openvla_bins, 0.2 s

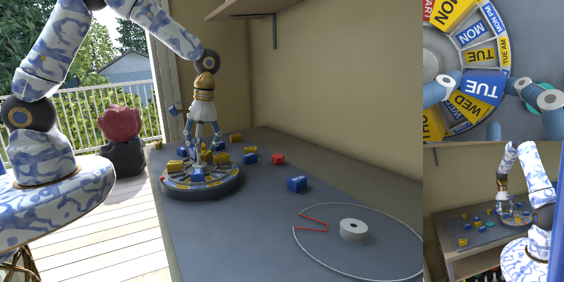R -39 22 756, -11 95 31, 4 -30 95, 57, tips 0 -44 148, 19 8 149, -39 23 147. Base. Camera 318, -10 -95 -29

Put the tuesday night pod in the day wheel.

128 128 128 127 129 127 99 128 128 128 128 128 128 128 128 128 128 128 128
